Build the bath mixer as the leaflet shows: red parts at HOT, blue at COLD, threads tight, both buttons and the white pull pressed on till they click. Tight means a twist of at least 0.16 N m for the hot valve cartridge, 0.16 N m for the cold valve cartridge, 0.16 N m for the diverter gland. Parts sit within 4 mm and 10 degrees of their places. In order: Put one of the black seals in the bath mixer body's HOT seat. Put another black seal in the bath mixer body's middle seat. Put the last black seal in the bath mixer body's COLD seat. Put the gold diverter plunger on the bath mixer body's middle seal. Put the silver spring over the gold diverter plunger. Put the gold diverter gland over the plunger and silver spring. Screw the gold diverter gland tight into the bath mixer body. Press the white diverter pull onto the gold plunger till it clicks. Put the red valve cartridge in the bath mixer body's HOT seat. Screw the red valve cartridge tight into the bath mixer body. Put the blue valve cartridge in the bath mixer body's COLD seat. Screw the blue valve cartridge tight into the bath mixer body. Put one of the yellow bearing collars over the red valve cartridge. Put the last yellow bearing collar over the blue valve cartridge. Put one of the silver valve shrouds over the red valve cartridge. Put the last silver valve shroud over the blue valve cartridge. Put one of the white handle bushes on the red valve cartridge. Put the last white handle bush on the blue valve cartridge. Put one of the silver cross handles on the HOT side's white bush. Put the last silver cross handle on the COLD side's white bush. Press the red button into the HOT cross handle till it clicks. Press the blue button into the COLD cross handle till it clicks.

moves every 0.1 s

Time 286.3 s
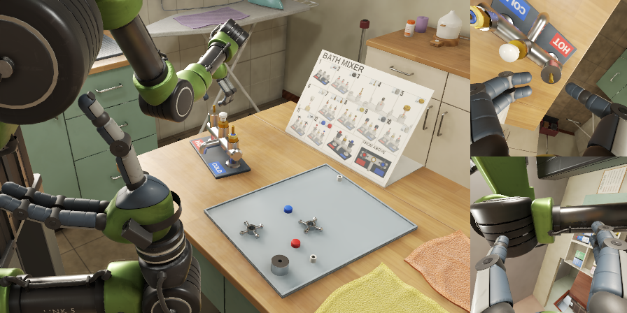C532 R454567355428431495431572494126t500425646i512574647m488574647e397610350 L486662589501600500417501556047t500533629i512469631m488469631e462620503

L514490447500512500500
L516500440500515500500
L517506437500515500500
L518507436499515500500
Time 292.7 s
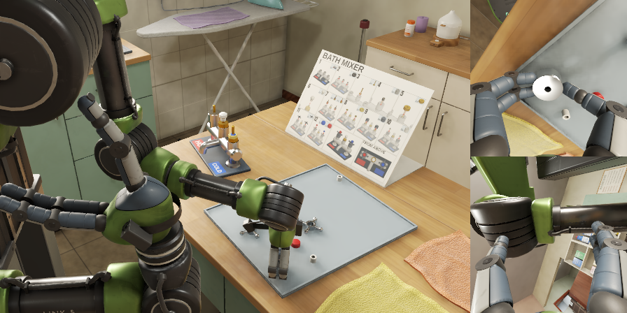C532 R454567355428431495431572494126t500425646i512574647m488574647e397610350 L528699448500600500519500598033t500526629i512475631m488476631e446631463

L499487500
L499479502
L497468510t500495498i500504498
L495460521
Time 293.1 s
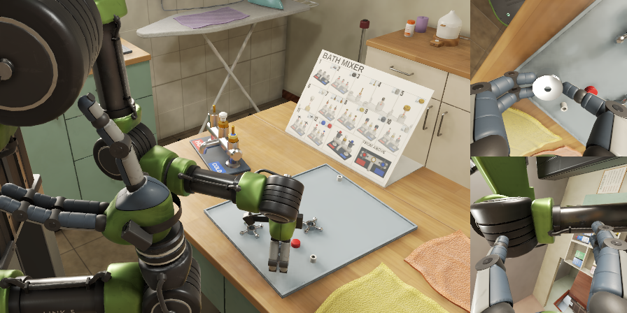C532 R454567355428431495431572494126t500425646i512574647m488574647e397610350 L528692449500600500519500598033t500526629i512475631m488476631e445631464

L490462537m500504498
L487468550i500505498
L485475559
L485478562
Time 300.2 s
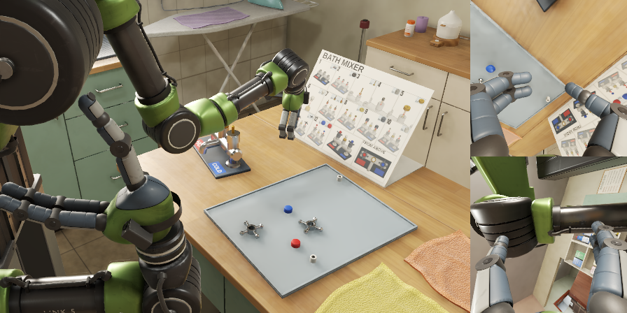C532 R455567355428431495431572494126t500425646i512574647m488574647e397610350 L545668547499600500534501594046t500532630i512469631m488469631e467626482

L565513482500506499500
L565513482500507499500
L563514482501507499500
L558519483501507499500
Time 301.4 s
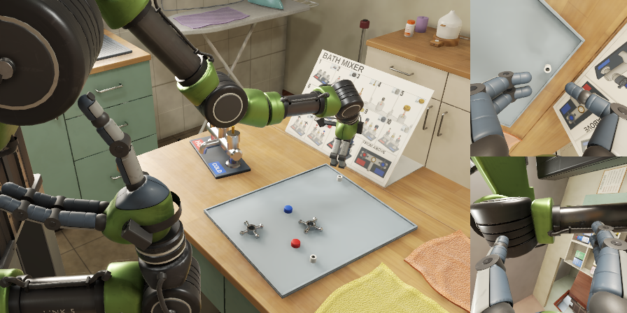C532 R454567355428431495431572494126t500425646i512574647m488574647e397610350 L579685538500600500545500589046t500532630i512469631m488469631e493613487

L499508500t500496500i500504500m500504500
L499517500t500489500i500511500m500511500
L499529501t500497499i500502500m500502500
L499535501t500498500i500502500m500502500
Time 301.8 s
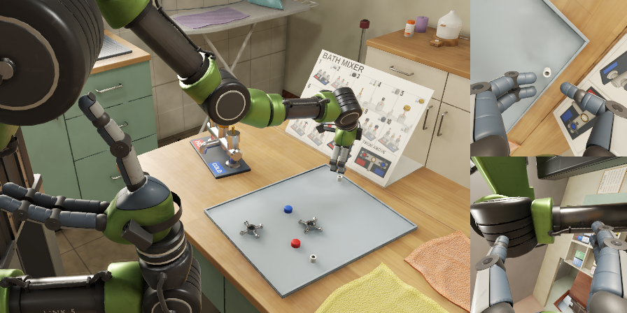C532 R455567355428431495431572494126t500425646i512574647m488574647e397610350 L579692538500600500546500589035t500526629i512474631m488474631e495611488

L499532500t500499500i500501500m500501500
L499523500t500496499i500503499m500503499
L499512499t500497500i500503500m500503500
Lt500499500i500501500m500501500
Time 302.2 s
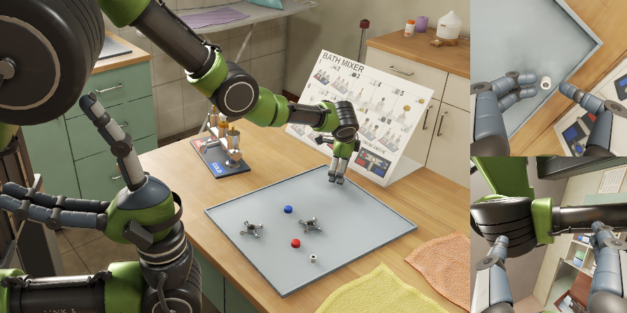C532 R455567355428431495431572494126t500425646i512574647m488574647e397610350 L579700538500600500545500589029t500523629i512477630m488477630e499608490

Lt500498499i500502499m500502499
Lt500499500i500501500m500501500
Lt500498500i500502500m500502500
Lt500498501i500502501m500502501
Lt500496501i500504501m500505501
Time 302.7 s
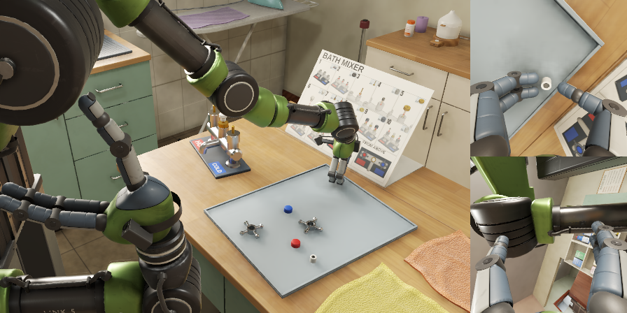C532 R455567355428431495431572494126t500425646i512574647m488574647e397610350 L579700538500600500545500589025t500521629i512479631m488479631e499608490

Lt500496500i500505500m500505500
Lt500495500i500505500m500505500
Lt500495500i500505500m500505500
Lt500495500i500505500m500505500
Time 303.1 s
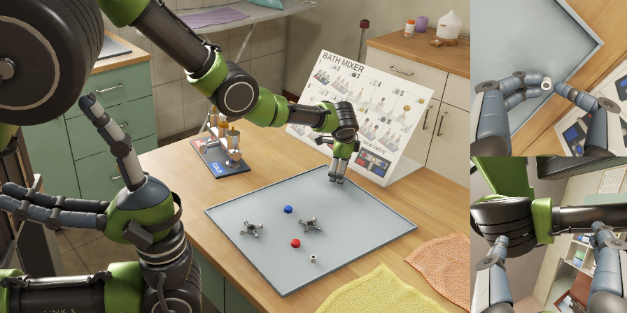C532 R455567355428431495431572494126t500425646i512574647m488574647e397610350 L579700538500600500545500589013t500515629i512485631m488485631e499608490

Lt500495500i500505500m500505500
Lt500495500i500505500m500505500
Lt500495500i500505500m500505500
Lt500499500i500501500m500501500
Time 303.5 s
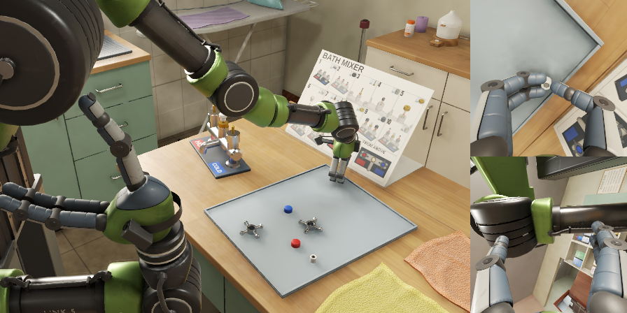C532 R455567355428431495431572494126t500425646i512574647m488574647e397610350 L579700538500600500545500589005t500511630i512489632m488489632e499608490

Lt500498498i500502498m500502498
Lt500497497i500503498
hold
Lt500496498m500503499
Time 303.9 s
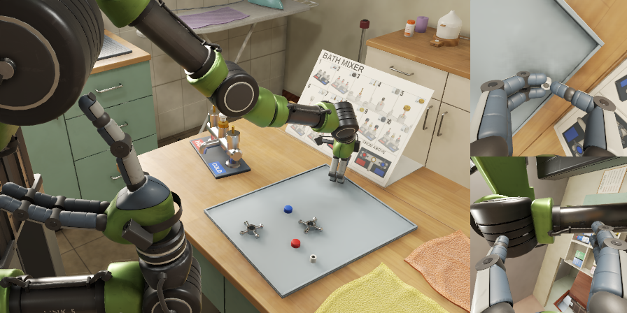C532 R455567355428431495431572494126t500425646i512574647m488574647e397610350 L579700538500600500545500589004t500511629i512489631m488489631e499608490

hold
L499497500
L499494500
L499487499
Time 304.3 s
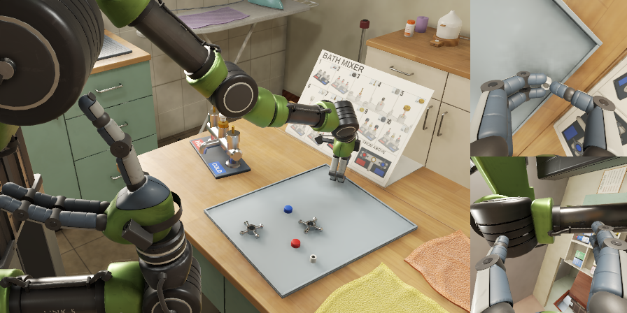C532 R455567355428431495431572494126t500425646i512574647m488574647e397610350 L579699538500600500545500589004t500510629i512489631m488489631e499608490

L497480500
L492468503
L484460508500499500500
L471460516500496500500
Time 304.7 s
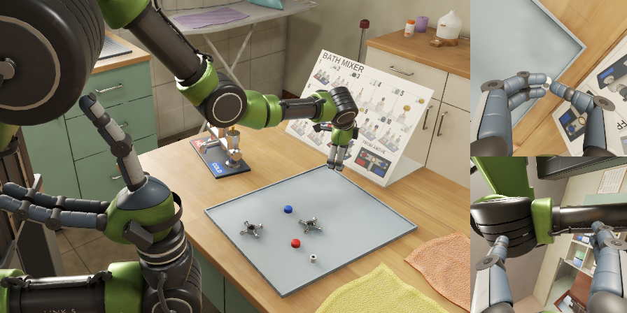C532 R455567355428431495431572494126t500425646i512574647m488574647e397610350 L576688540500600500545500589004t500510629i512489631m488489631e493613488

L459465523499494500500
L450472528498493501500
L447476530498493501500m500504497
L446479531499493501500
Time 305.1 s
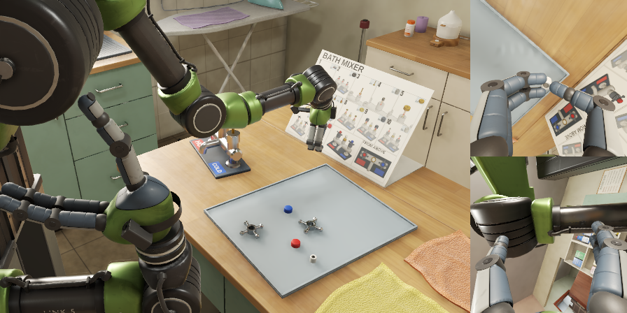C532 R454567355428431495431572494126t500425646i512574647m488574647e397610350 L560679549500600498538501593004t500510629i512489631m488489631e481619488

L446480531499493501500
L445479531499493501500
L445479531499493501500
L446479531499493501500
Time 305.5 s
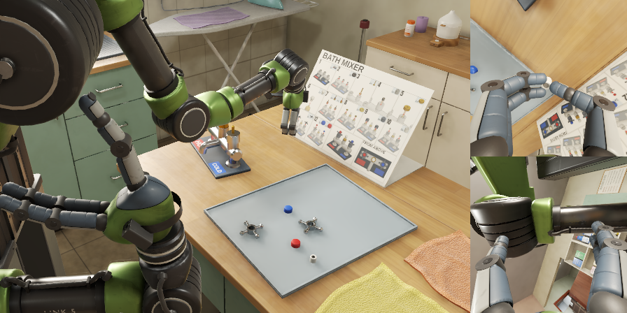C532 R455567355428431495431572494126t500425646i512574647m488574647e397610350 L541672560500600497530503595004t500510629i512489631m488490631e472623488

L446479531499493501500
L446479531499493500500
L446479531499493500500
L446479531499493501500
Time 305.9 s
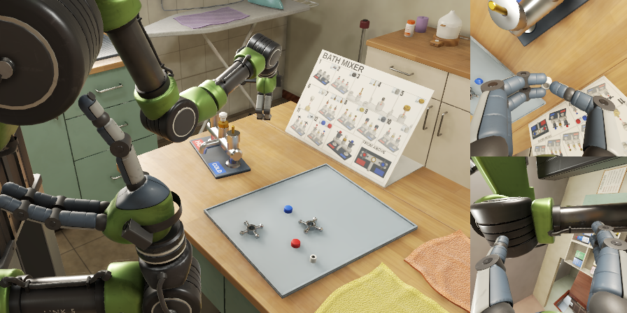C532 R455567355428431495431572494126t500425646i512574647m488574647e397610350 L523665571500600496522504598004t500510629i512489631m488490631e465624490

L446478531499493501500
L446479531499493501500
L446479531499493501500t500498500
L446479531499493501500
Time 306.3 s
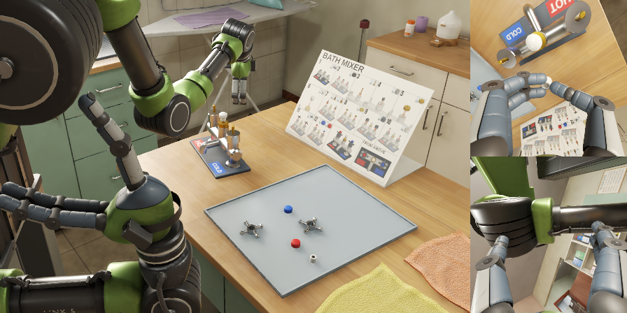C532 R454567355428431495431572494126t500425646i512574647m488574647e397610350 L504658581500600494514506599004t500510629i512489631m488490631e461624494

L446480530499493501500m500503498
L449487529499493501500
L455497525499494500500
L469509517
